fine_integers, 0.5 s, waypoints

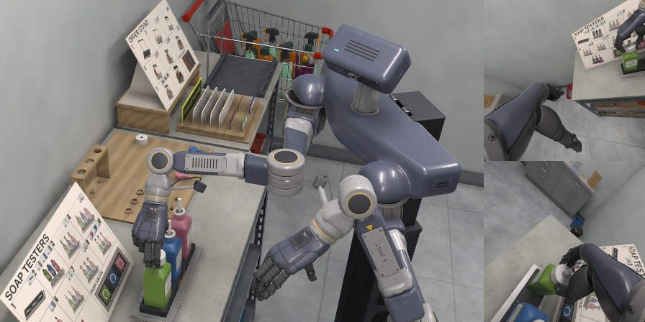R 546 24 189, 0 0 -100, 45 90 -1, 34, tips 14 22 124, 24 71 125, 6 71 125, -10 40 61, -21 40 55. L 348 352 381, 0 0 -100, -100 0 0, 96, tips 15 12 123, 21 -106 124, 4 -106 125, -13 -107 122, -28 -104 102. Base. Camera 745 1159 1286, -27 -77 -57, -95 29 6
54589,2442,18922,-7176,-30553,71,3435,1425,2161,12385,2387,7104,12512,565,7088,12459,-956,4003,6087,-2065,3986,5529,34815,35155,38059,22193,-22181,-8,9600,1503,1199,12309,2110,-10565,12424,399,-10619,12530,-1255,-10691,12154,-2815,-10436,10223,0,0,0

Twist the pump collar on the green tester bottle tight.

54625,2432,18900,-20471,-23833,42,1932,1658,3749,12038,2272,6284,12362,594,6384,12252,-951,4090,5758,-2098,4060,5226,34849,35136,38054,22201,-22193,-6,9600,1503,1199,12309,2110,-10565,12424,399,-10618,12530,-1255,-10691,12154,-2815,-10436,10223,7,3,-1
